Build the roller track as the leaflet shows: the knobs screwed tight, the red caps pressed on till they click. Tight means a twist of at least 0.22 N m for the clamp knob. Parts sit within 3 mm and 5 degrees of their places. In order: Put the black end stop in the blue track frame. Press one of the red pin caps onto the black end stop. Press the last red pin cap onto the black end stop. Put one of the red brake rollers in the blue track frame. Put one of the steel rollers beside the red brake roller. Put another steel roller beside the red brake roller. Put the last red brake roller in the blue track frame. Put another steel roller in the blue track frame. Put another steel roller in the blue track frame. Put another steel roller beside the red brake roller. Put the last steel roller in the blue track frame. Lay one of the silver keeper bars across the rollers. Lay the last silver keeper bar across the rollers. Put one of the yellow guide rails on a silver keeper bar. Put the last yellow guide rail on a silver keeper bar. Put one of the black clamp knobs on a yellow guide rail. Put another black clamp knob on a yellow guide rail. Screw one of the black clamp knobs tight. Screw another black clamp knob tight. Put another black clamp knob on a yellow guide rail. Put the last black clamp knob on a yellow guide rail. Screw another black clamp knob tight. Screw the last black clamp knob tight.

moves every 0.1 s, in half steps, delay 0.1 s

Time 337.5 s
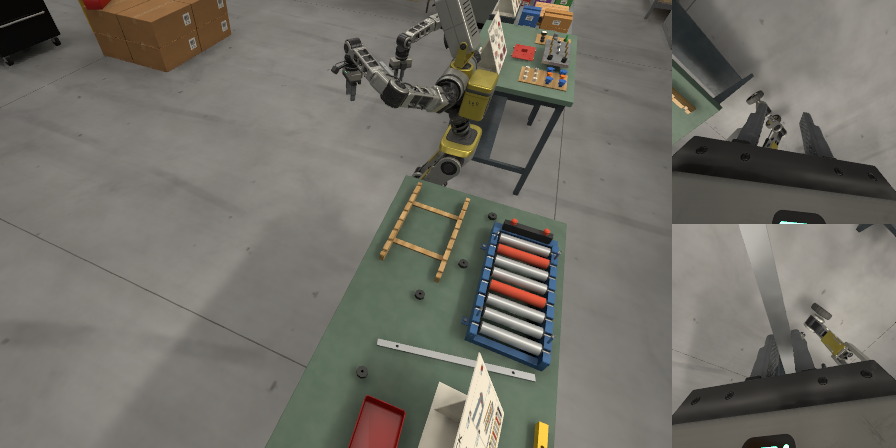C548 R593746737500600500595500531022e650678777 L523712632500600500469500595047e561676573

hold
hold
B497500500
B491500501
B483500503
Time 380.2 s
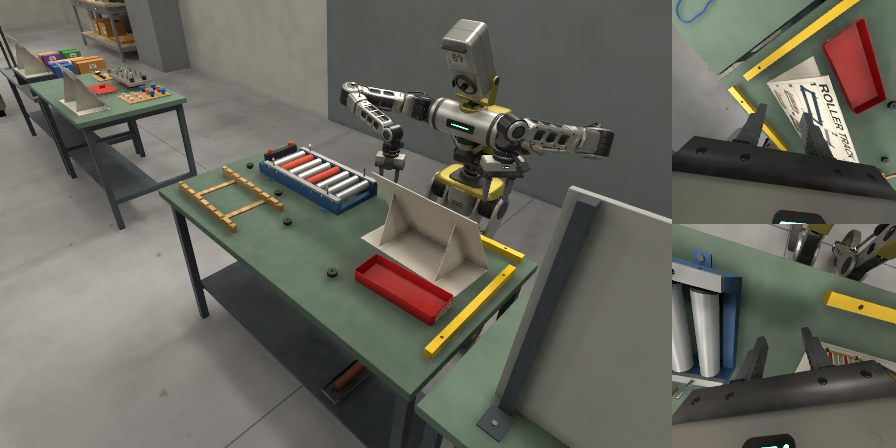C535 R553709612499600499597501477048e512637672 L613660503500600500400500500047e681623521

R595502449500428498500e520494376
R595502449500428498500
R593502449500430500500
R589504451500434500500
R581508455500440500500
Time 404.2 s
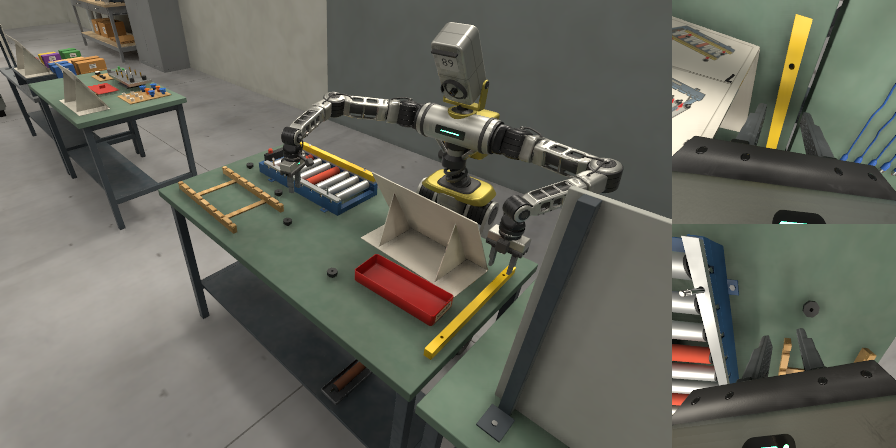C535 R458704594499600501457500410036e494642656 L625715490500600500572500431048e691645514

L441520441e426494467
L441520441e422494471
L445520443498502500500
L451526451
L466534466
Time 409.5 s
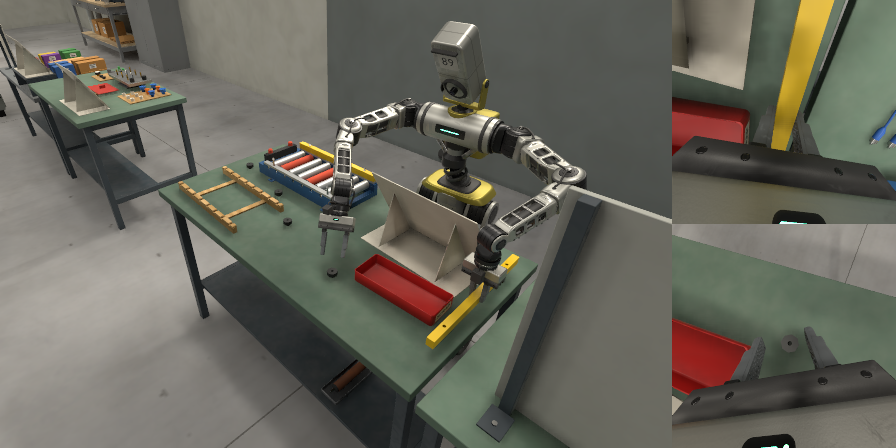C535 R496714505487582444402500522056e509650605 L604724469500600500572500430024e663647504

R498542504
R500558502500502498500
R500562502
R500558502
R498548502
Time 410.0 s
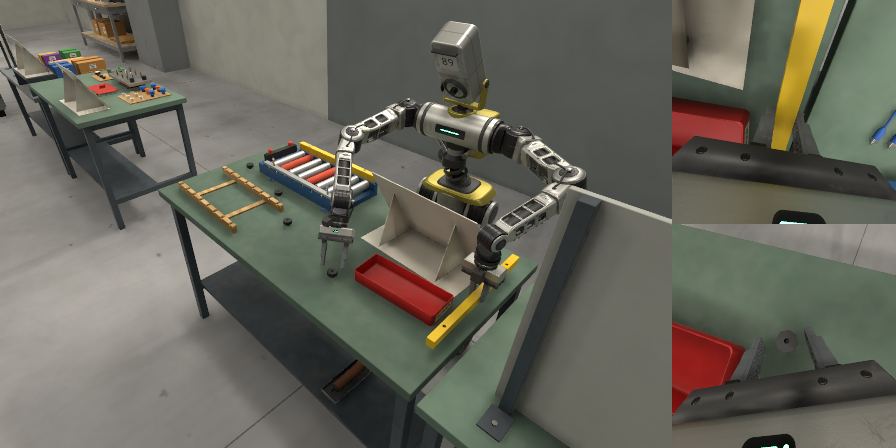C535 R496729506488582444403501523056e512659604 L604724469500600500572500430024e663647504

R500532500
R500520500
R500510500
hold
hold
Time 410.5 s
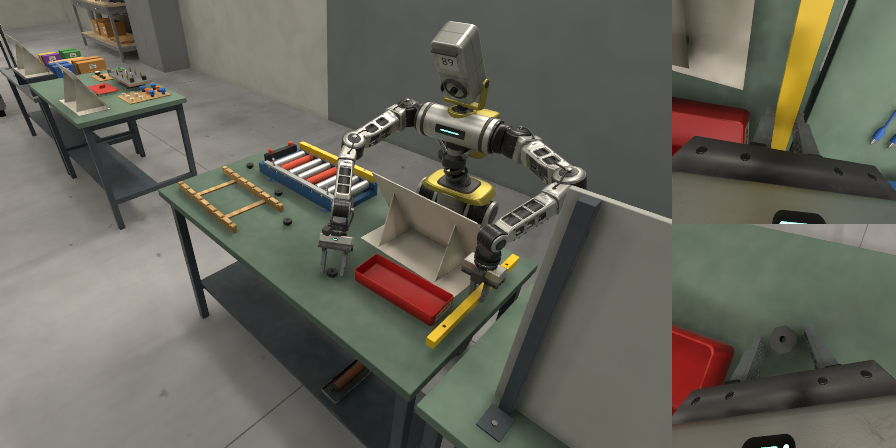C535 R496734506487582444403501523056e513662603 L604724469500600500572500430024e663647504

R500498500500500500460
R500498500500500500460
R500500500500500500460
R500500500500500500490
R500500502500500500490
R500500502500500500490
hold
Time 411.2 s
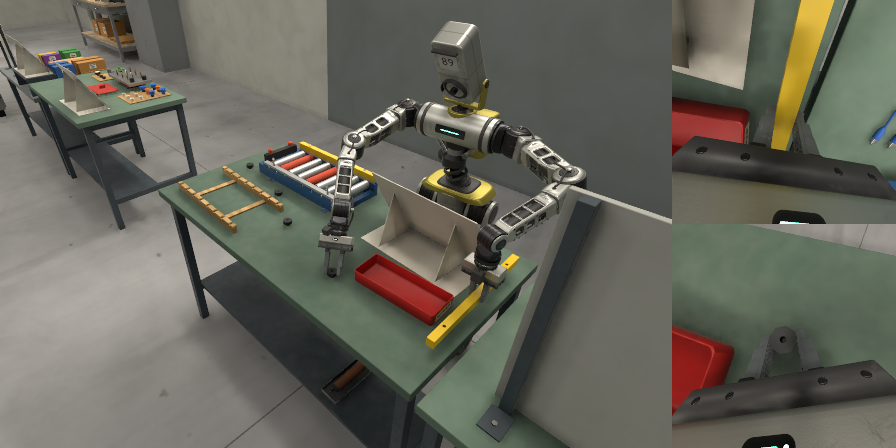C535 R496734506488582444403501523032e513662603 L604724469500600500572500430024e663647504

hold
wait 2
R500482500 L518482504
R500462500e490466500 L540466509
R500442500e486458506 L560452513
R500430500e486456510 L572442515e576482523
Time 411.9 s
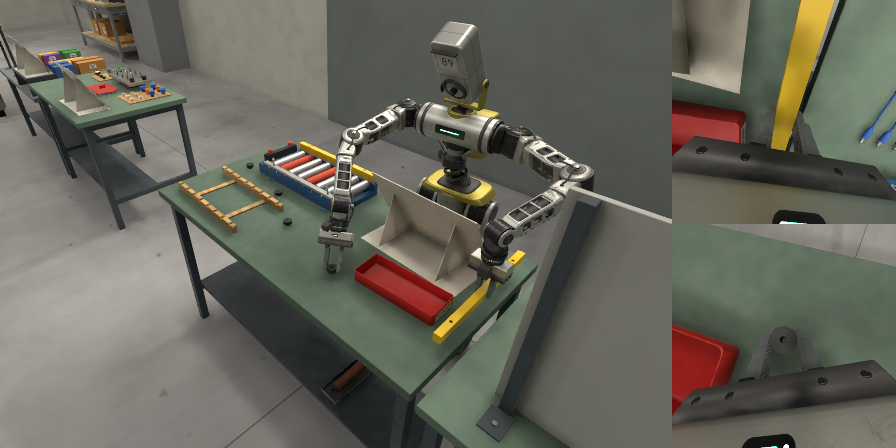C535 R496726506487582444403500523032e511656604 L612717471500600500572500430024e672645506

R500418500e486452512 L580436517e580482529
R500412500 L582434519e580490535
R502414500 L584436517e575500539
R500416500 L582434517500498500500
R500430502 L570436521500494500500
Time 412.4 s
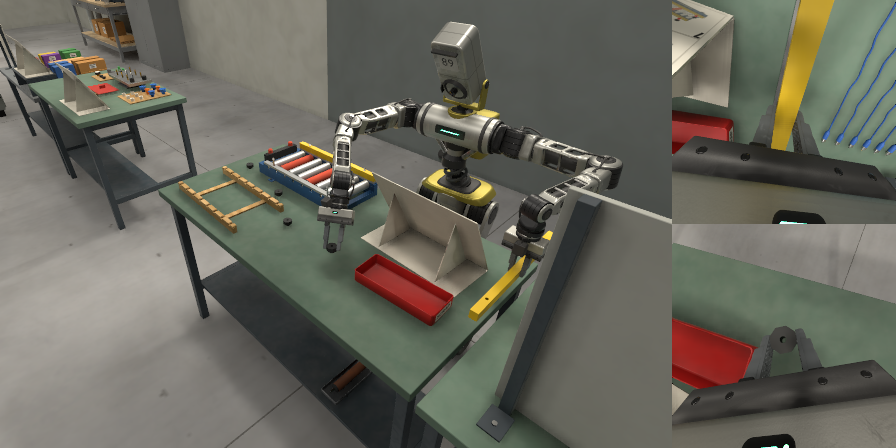C535 R496705506487582444403500523032e509646606 L632702475500600500572500430024e690643514

R500448500 L556440525502486500500
R500472500 L530446528502474498500
L506452534500462498500
L485456538500454500500
L475460540500450500500
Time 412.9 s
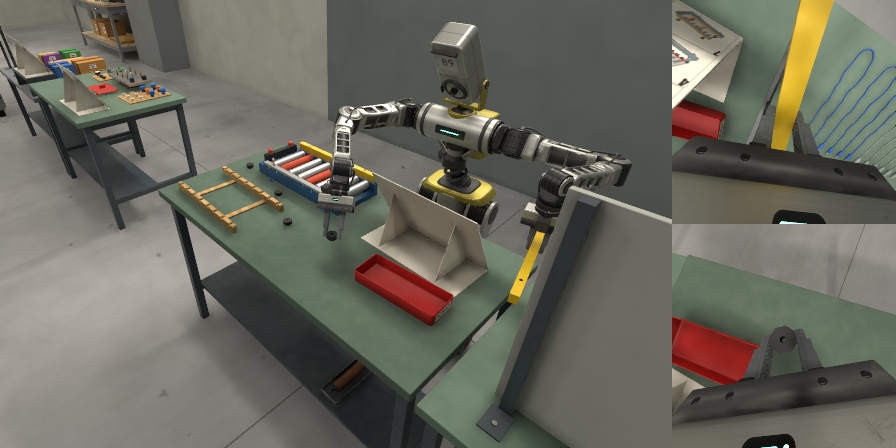C535 R496696506487582444403500523032e508640608 L641687483500600500587500450024e701645521

L471460542500448500500
L469460542502448500500
L469460542502448500500
L471460542500448500500
L471460542500448502500
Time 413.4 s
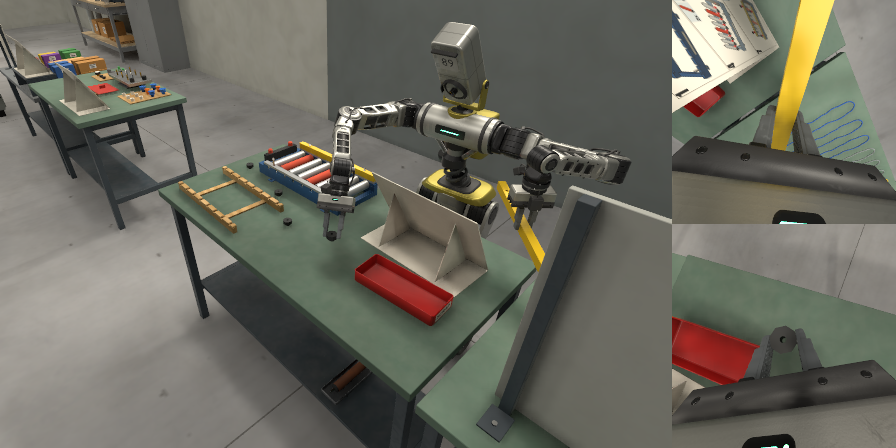C535 R496696506487582444403500523032e508640608 L633675495501600500600499505024e697641519

L471460542500448502500e482474492
L471462542500446500500e482472492
L471462540500446500500e478474490
L471462540500450500500e478470492
L473464538500454500500
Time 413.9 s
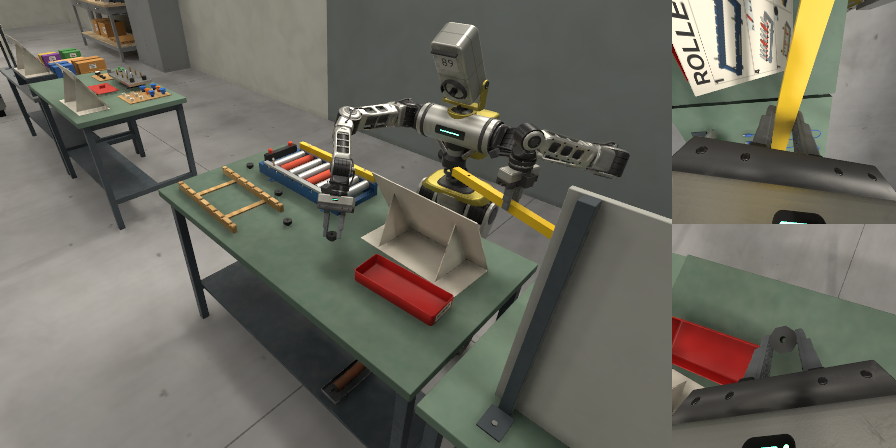C535 R496696506487582444403500523032e508640608 L625665507500600500584500554024e692634516

L478470532500460500500
L484476524500470500500
L492486512500484500500
hold
hold
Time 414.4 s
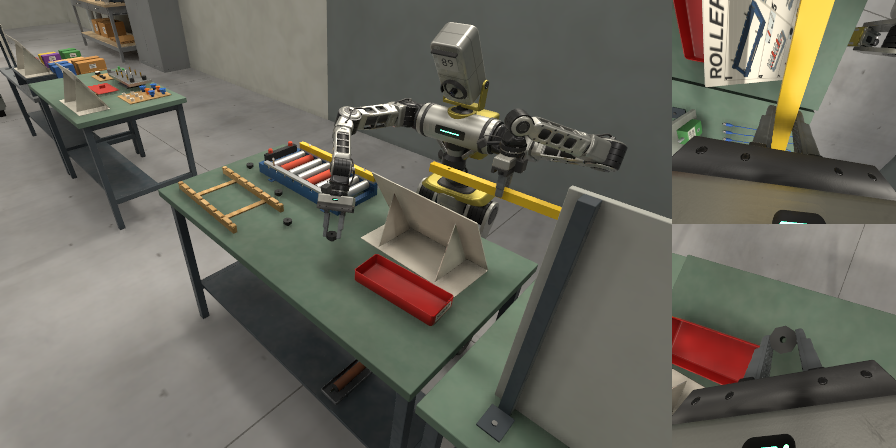C535 R496696506487582444403500523032e508640608 L621660512501600499569500572024e688629515

B499500499
B496500495
B489500486
B481500475
R498498504 B474501466
L500498504 B467502457
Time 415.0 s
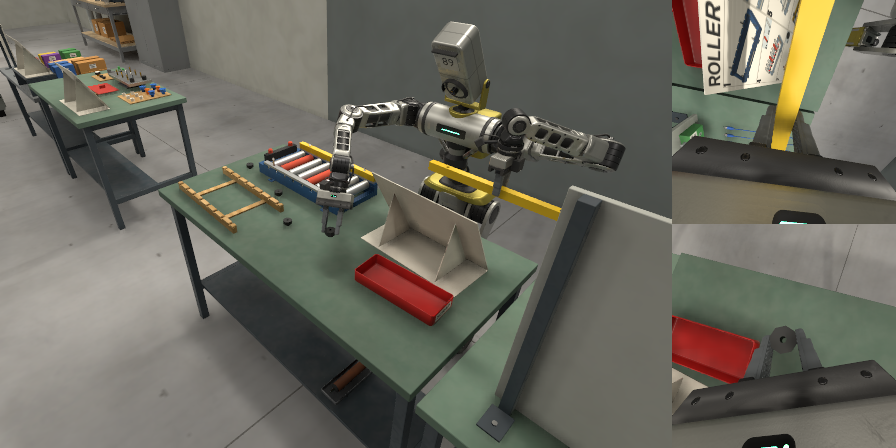C535 R493696517484582445404500528032e513640621 L619660516500600500573500568024e686630516

L500498502 B461502449
R502498502 B456502441
R500498504 L500496502 B452503435
B448503430
L500498500 B444504426
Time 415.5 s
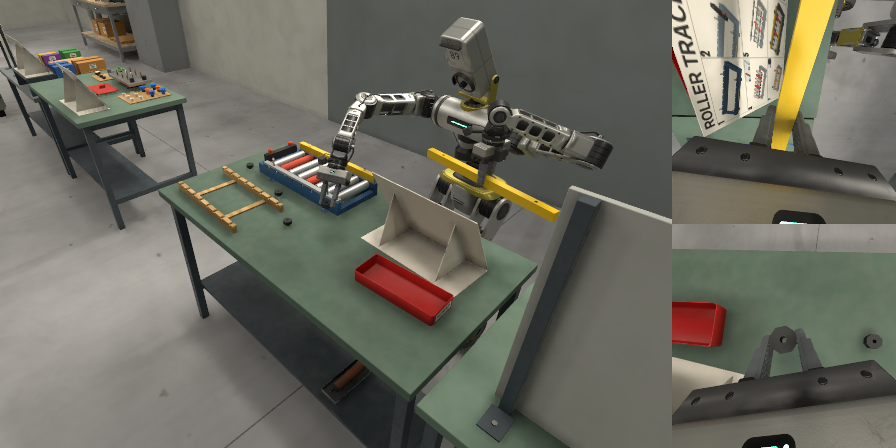C535 R490696564473582450412501548032e533640663 L612660535500600499587500550024e677629521

B442504423
B442504422
B442504423
B443504424
B445504426
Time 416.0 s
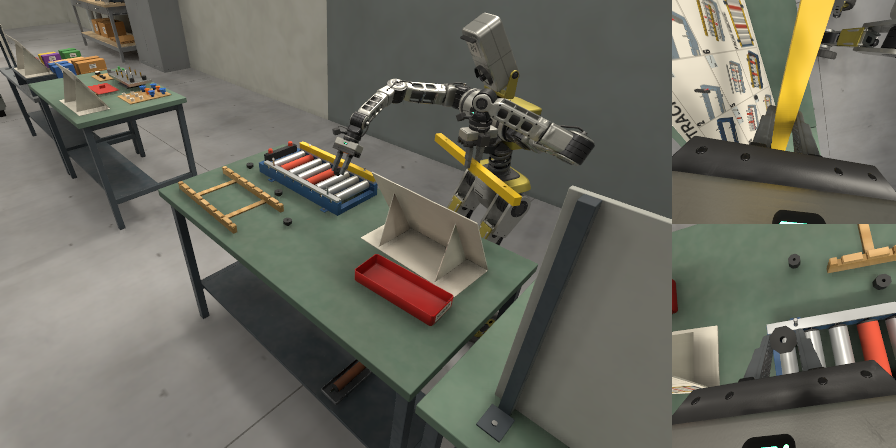C535 R503696626459582460431501572032e574640708 L611660562500600499598500522024e669629529

B448504430
B452503436
B456502442
B462502449
R500500498 L500498500502500500500 B468502457
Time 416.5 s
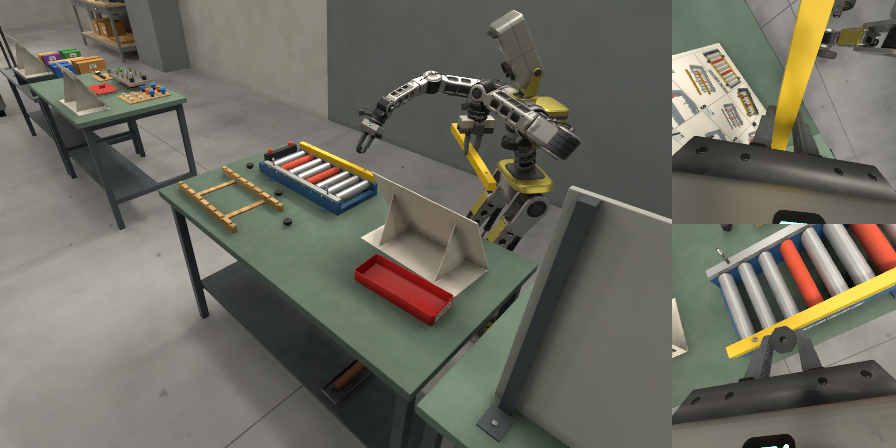C535 R527696673450582471451501587032e614640733 L616660584500600499600500497024e664629537

L500500498 B475501467
B482500476
B490500486
R498502498 L498498498
hold
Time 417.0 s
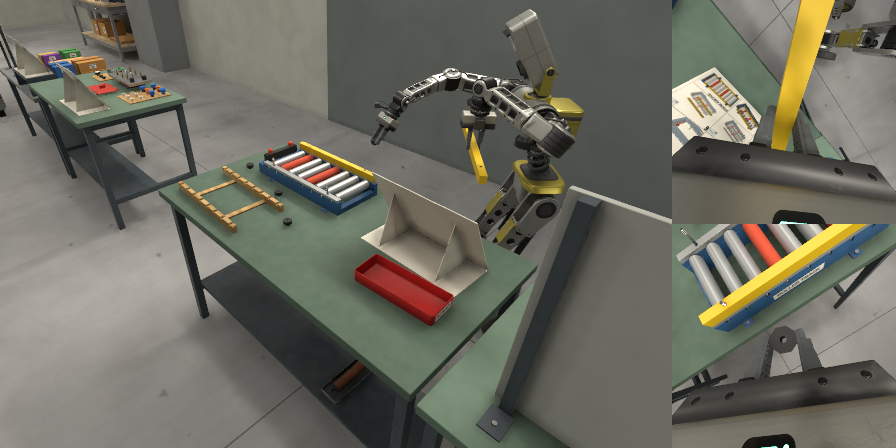C535 R540696688448582476460500591032e629640739 L620660592500600500599500487024e663630539

hold
hold
hold
B503500496
B512500488
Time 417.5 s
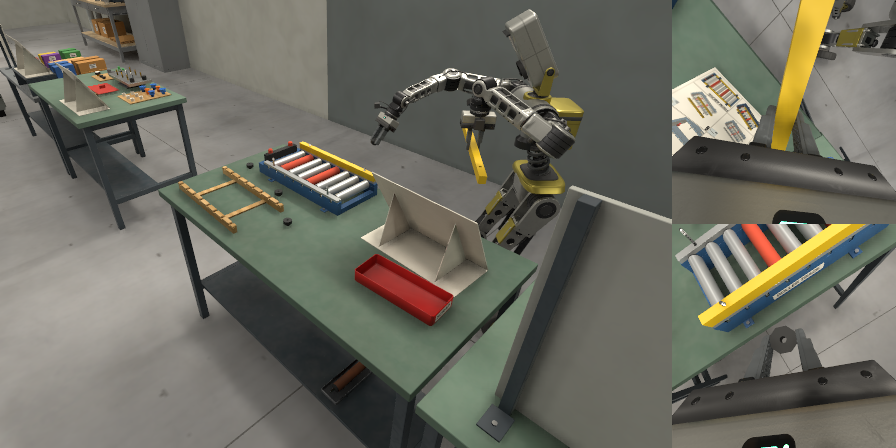C535 R540696688448582477460500591032e628640739 L620660591500600500599500487024e662630539

B523500477
B533499466
R498502504 B541498457
L498498504 B549498449
B556497442
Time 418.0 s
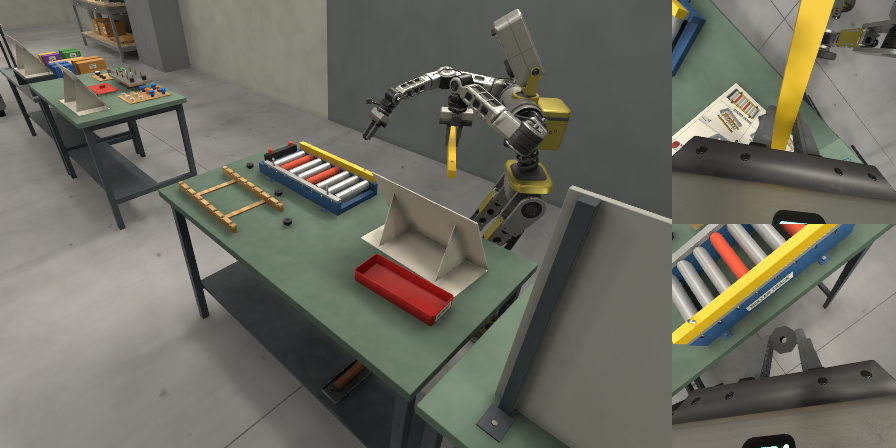C535 R528696711445582483471500596032e621640753 L596660605500600500597500475024e627630550

R498502502 B561496437
B564496434
L500498502 B565496432
B565496432
B563496434
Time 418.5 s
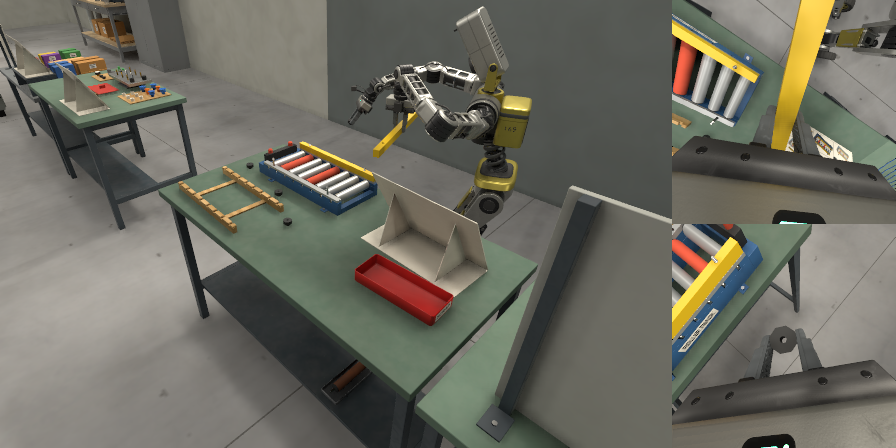C535 R512696761443582497496500600032e613640779 L551660642500600500588500452024e566630581

B560496438
B554497443
B547498450
B540499459
B531499469
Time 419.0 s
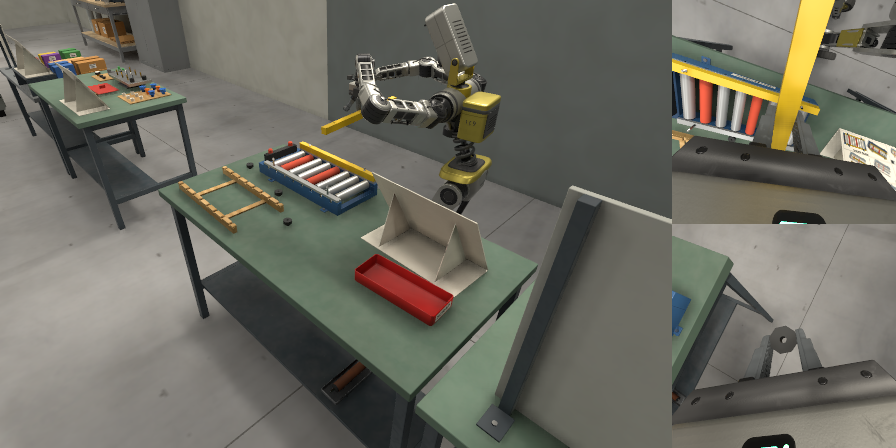C535 R508696804444582509516501599032e611640798 L522660679500600500576500435024e530630612

R500498496 L502498496 B521499478
B510500489
R500496496
L502496496
hold
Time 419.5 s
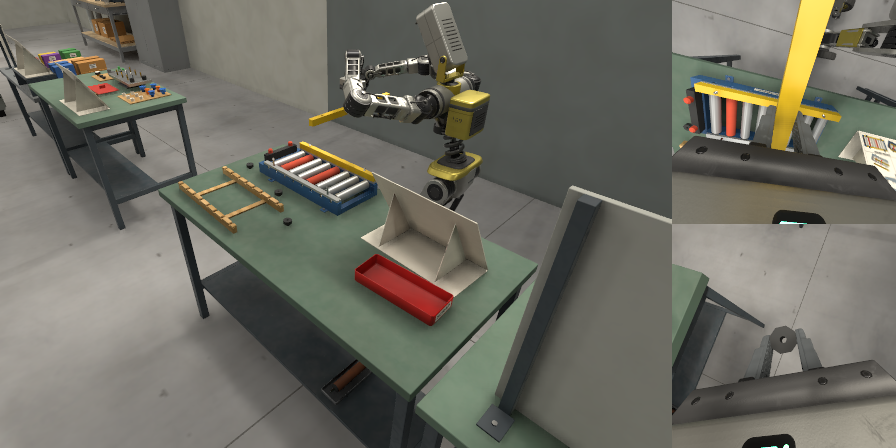C535 R509696818444582513523500597032e611640805 L514660693500600500571500430024e517630625

hold
hold
hold
hold
B501500502
B504500509
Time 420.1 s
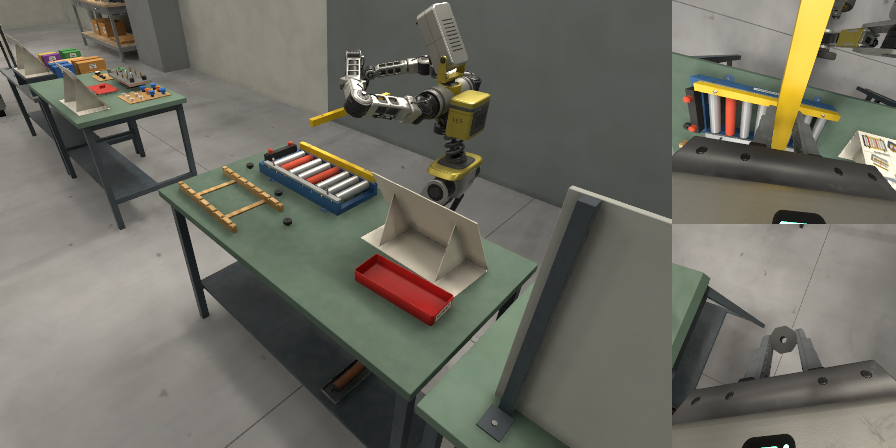C535 R509696818444582513523500597032e610640805 L514660693500600500571500430024e517630625

B509500518
B513500526
R498502498 B517501534
R498500498 L500498498 B521501542
B525501549
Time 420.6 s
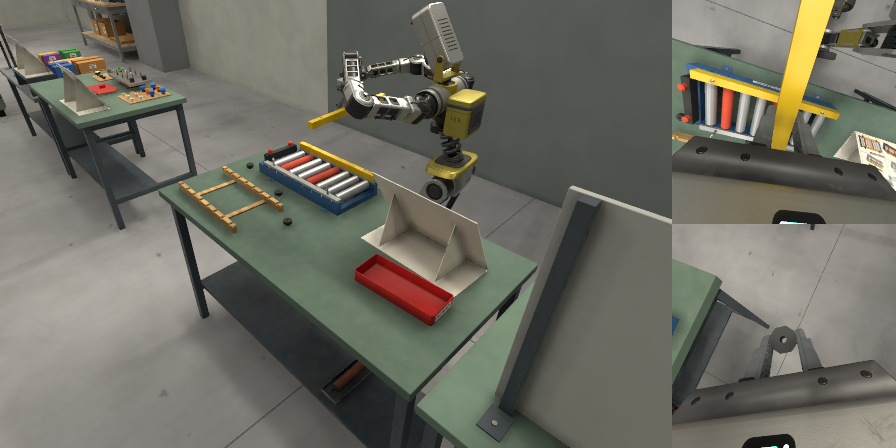C535 R493696810443582507514501599032e592640807 L510660686500600500578500437024e520630618

B528501556
L500498500 B531502562
R500500498 B534502567
B536502571
B538502574
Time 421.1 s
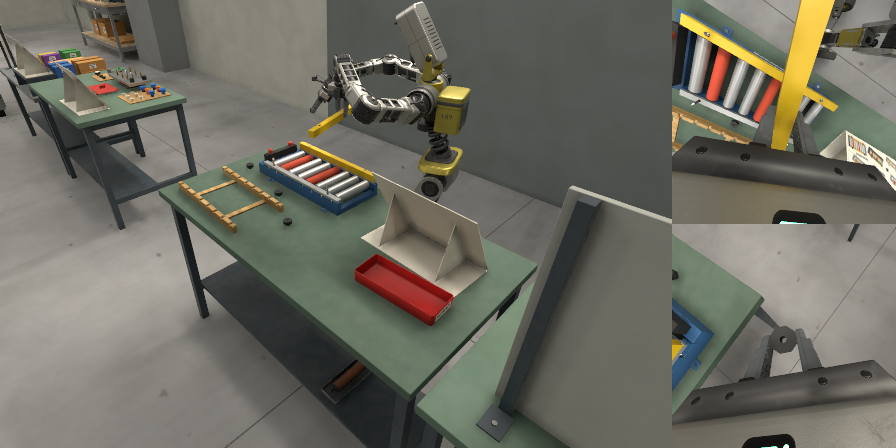C535 R459696789443582496493501600032e560640807 L502660671500600500589500454024e525630607

B539503577
R498498498 B539503579
B540503580
B540503580
B539503579
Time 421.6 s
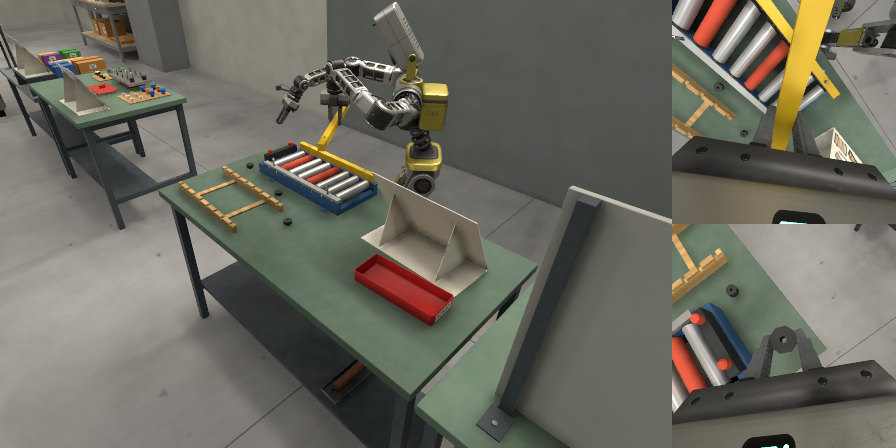C535 R417696741448582477461501592032e502640789 L496660644500600500599500486024e540630591

B538503576
B537503573
B535502570
B533502565
R502500502 B530502560
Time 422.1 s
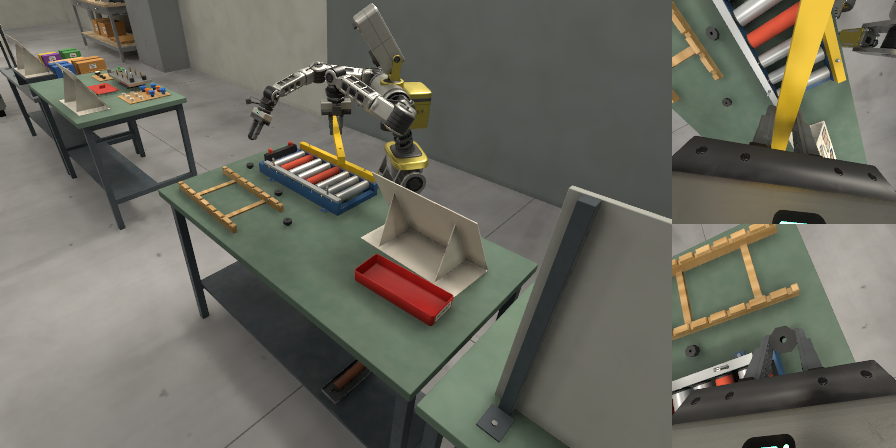C535 R395696691456582463436500577032e464640762 L498660621500600500599500515024e555630582

B527501553
B523501546
R500498504 B519501539
B515500532
B512500523
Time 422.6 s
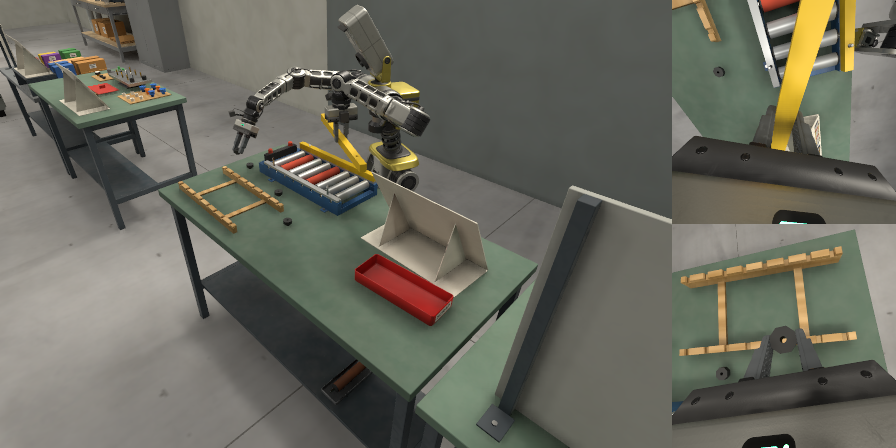C535 R388696657464582456423500564032e445640741 L503660606500600500595500533024e566630579

B508500514
R500500504 L498498502 B503500506
hold
R500498502
hold
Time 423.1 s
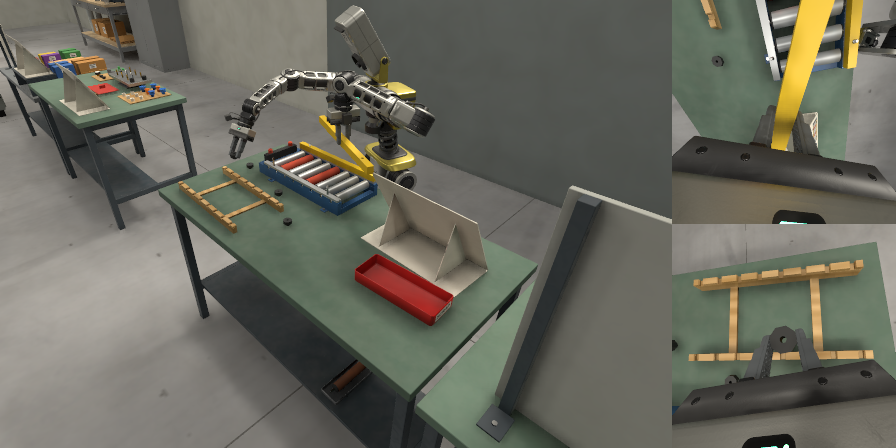C535 R388696651465582454421500561032e442640738 L504660604500600500593500536024e567630579

hold
hold
hold
L486512516500496500500
L470528534500492500500
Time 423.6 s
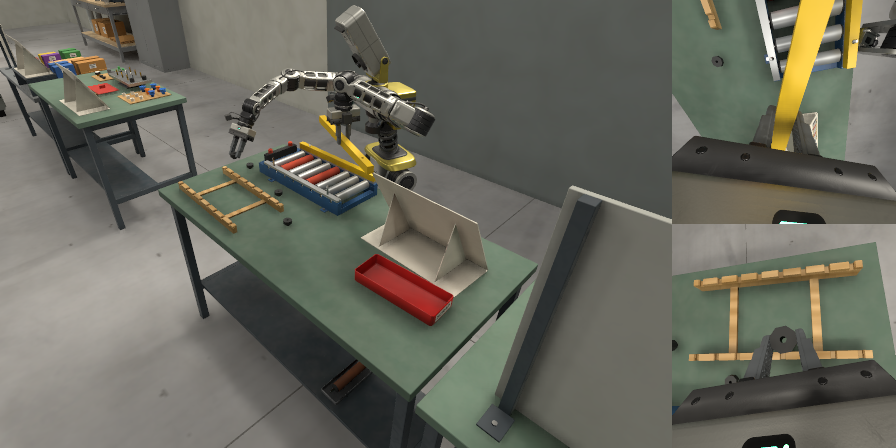C535 R388696651465582455421500561032e442640738 L503661605500600500593500537024e566629579

L457542547500490500500
L447550557500488500500
L443556563500486500500
L439558567500484500500e420482515
L439558569500484502500e416484521
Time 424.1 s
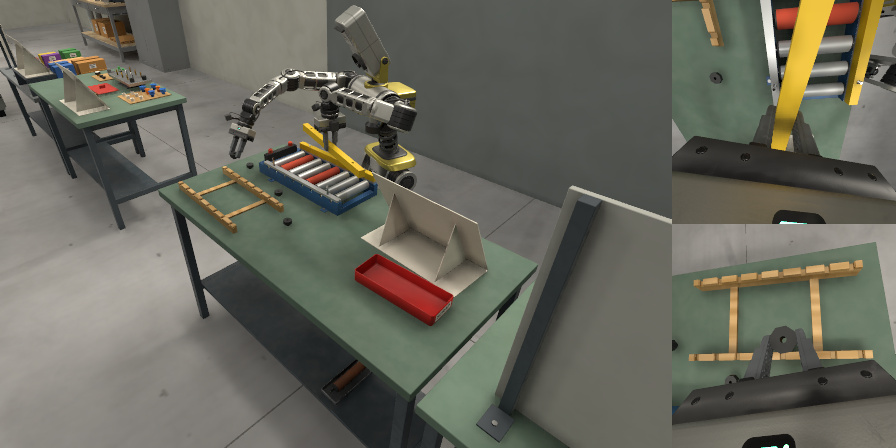C535 R388696651465582455421500561032e442640738 L489676621501600500587499549024e548625581

L439558569500484502500e412492527
L439560567500484500500e410500531
L439560567500484500500e409506537
L439558565502486502500e413510543
L439554561500486502500
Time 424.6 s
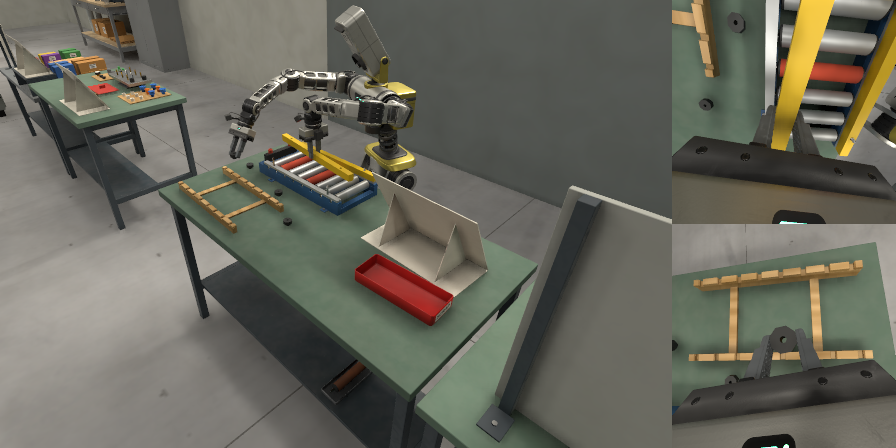C535 R388696651465582455421500561032e442640738 L472693640501600500579500562024e523626590

L447548547500486502500
L456540531500488502500
L470528514500492502500
L482518502
L492510498500498500500
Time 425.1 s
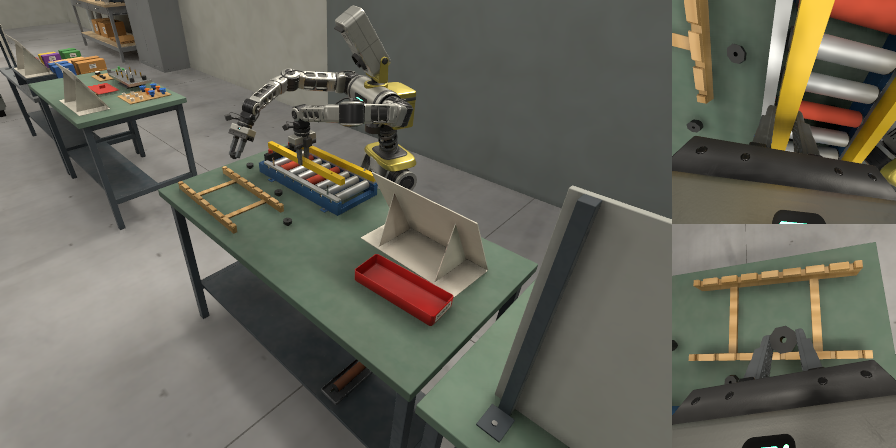C535 R388696651465582455421500561032e442640738 L462703647500600500573500569024e511630597

L498506498
L500502500
hold
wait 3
L494498496
L488500490502498500500
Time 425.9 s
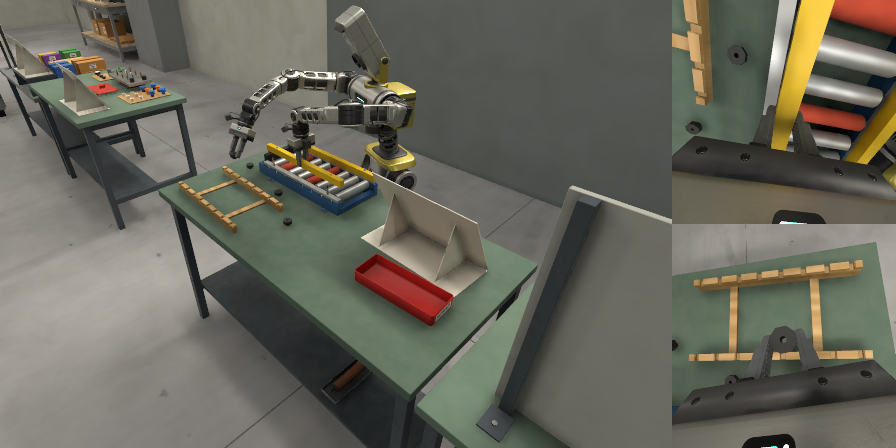C535 R388696651465582455421500561032e442640738 L461704647500600500572500569024e510631598

L486502486
L484502484500498500500
L486504488500498502500
L492506492
L496506496500498500500
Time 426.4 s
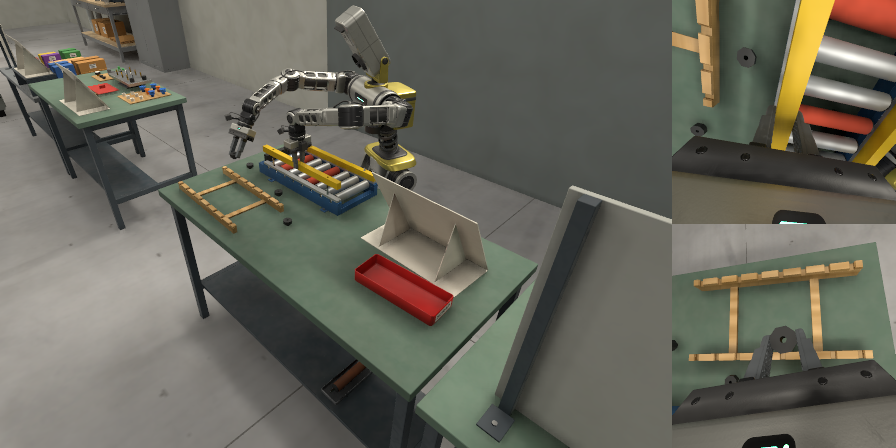C535 R388696651465582455421500561032e442640738 L457705644500600501571500570024e510632597

L498508500
L500510500
L502510500
L502508500
L502508500
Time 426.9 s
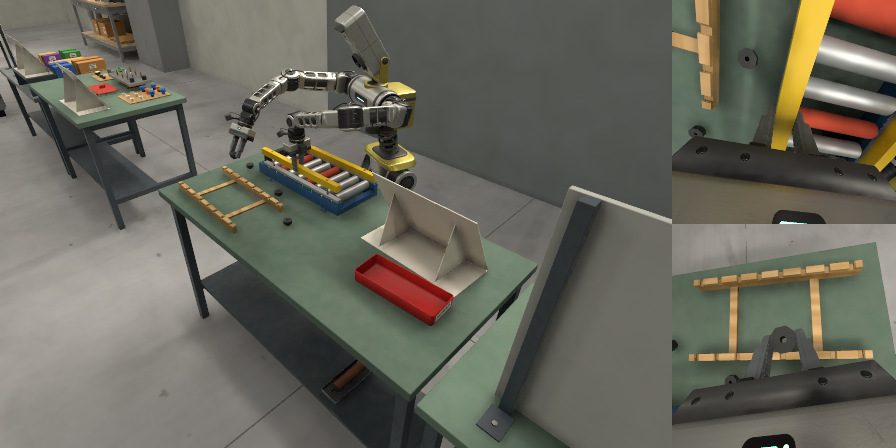C535 R388696651465582455421500561032e442640738 L457708643499600501570500571024e510634597

hold
hold
hold
L500498500
L500494500
L500488500
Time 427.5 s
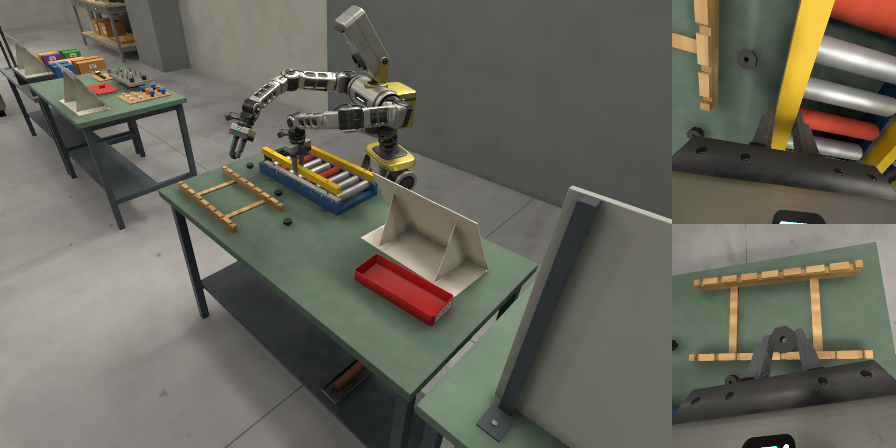C535 R388696651465582455421500561032e442640738 L457708643499600501570500571024e510634597

L500486500
hold
L500498500
L500504500
L500508500
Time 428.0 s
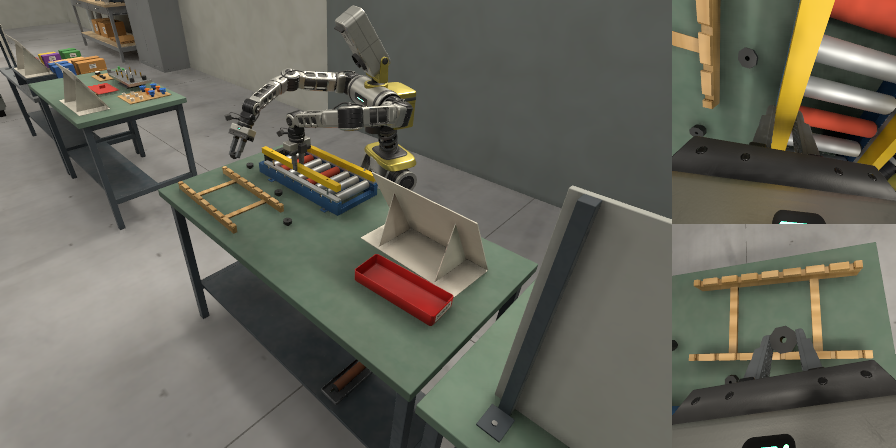C535 R388696651465582455421500561032e442640738 L457707643500600501570500571024e510634597

L500508500
L500506500
hold
L500504500
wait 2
L500500500
L500496500
L500490500496500496500
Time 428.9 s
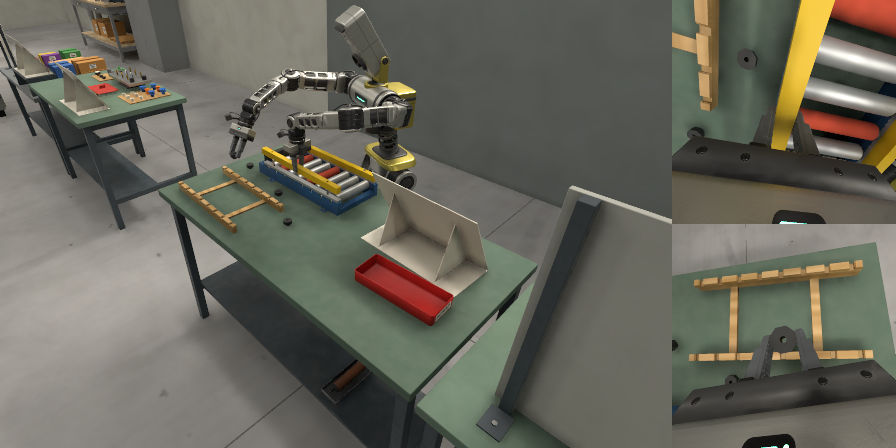C535 R388696651465582455421500561032e442640738 L457708643499600502570500571024e510634597

L502486500
L502490502
L500494502
L500498502500502500500
L500502502
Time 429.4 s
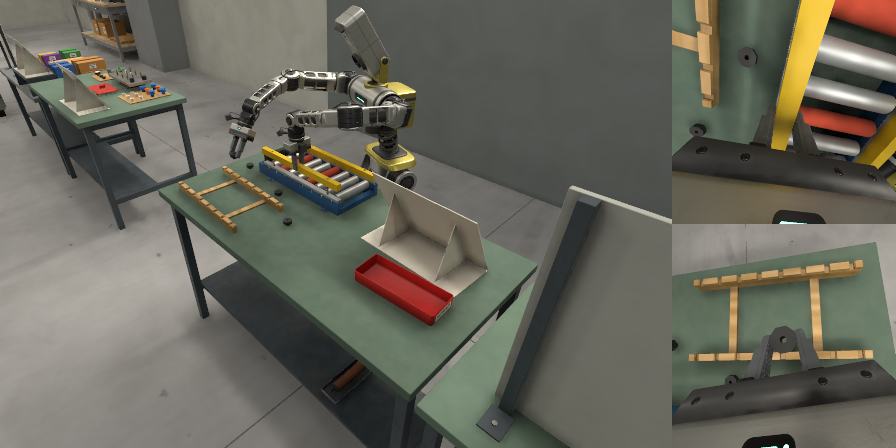C535 R388696651465582455421500561032e442640738 L457707643501600500571500571024e510633598

L502506500
L502508500
L500508500
L500506500
hold
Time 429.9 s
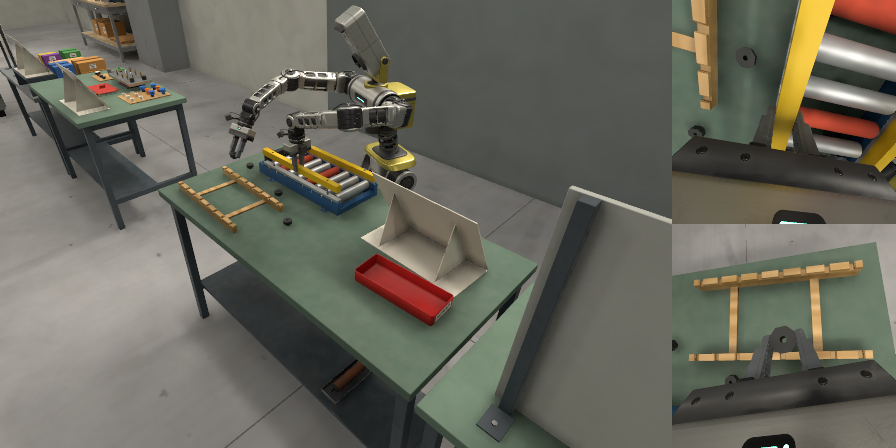C535 R388696651465582455421500561032e442640738 L457709643501600500571500570024e509635598

hold
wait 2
L500500502
L500506502
L500510500
L502510500
